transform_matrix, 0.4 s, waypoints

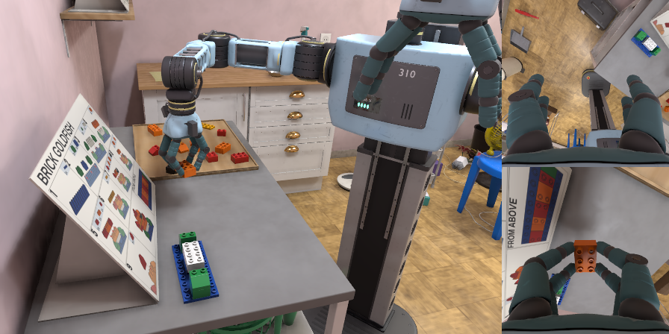R 452 -342 114, -1 0 -100, -97 24 1, 25, tips 19 -20 130, 19 21 131, -19 21 131, -19 -21 131. L 559 164 406, 0 0 -100, 0 -100 0, 112, tips 19 66 131, 19 -66 131, -19 -66 131, -19 66 131. Base. Camera 997 248 511, -72 -52 -45, -60 80 4
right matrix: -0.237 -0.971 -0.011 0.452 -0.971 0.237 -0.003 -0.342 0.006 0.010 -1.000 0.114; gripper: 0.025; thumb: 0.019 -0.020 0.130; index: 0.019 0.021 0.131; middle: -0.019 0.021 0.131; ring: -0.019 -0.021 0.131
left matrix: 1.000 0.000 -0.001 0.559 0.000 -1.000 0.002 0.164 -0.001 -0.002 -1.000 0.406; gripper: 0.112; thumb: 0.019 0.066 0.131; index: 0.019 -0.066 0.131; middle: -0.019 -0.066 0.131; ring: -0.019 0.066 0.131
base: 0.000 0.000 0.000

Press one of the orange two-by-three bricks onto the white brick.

right matrix: -0.470 -0.883 0.003 0.568 -0.883 0.470 0.000 -0.206 -0.002 -0.002 -1.000 0.113; gripper: 0.011; thumb: 0.019 -0.002 0.123; index: 0.019 -0.010 0.116; middle: -0.019 -0.008 0.117; ring: -0.019 0.009 0.116
left matrix: 1.000 0.000 -0.003 0.559 0.000 -1.000 0.001 0.164 -0.003 -0.001 -1.000 0.406
